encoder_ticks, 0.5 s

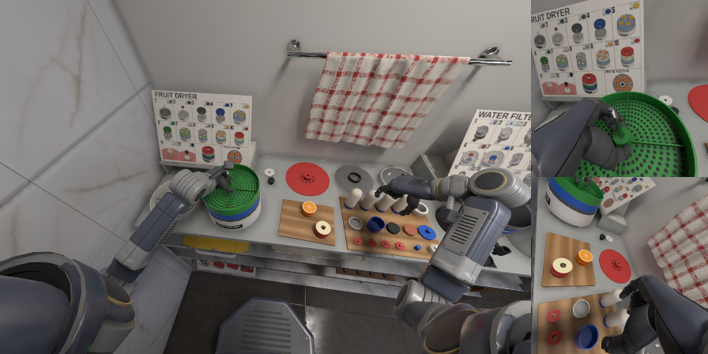R joints 53 35 -18 94 50 -107 -58, 456 -367 994, 6 -4 -100, 72 70 2, 46, tips 15 5 125, 15 89 125, 6 43 74, -10 40 66, -22 39 60. L joints 65 35 -82 112 18 -74 65, 503 173 962, 18 -39 -91, -90 -43 1, 24, tips 15 -27 124, 24 -66 125, 6 -67 125, -10 -43 56, -22 -42 51. Torso joints 643. Base. Head 5 50. Camera 110 6 1500, 64 6 -77, 9 -100 0
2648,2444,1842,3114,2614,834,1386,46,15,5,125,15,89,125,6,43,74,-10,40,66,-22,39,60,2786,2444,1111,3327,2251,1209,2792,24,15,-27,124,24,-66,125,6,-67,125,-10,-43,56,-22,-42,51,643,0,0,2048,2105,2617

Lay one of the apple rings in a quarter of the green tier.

2648,2444,1842,3114,2614,834,1386,47,15,4,125,15,89,125,6,43,74,-10,40,66,-21,39,59,2786,2443,1111,3326,2251,1209,2792,43,15,-17,124,24,-76,125,6,-76,125,-10,-42,59,-22,-41,54,643,0,0,2048,2107,2615
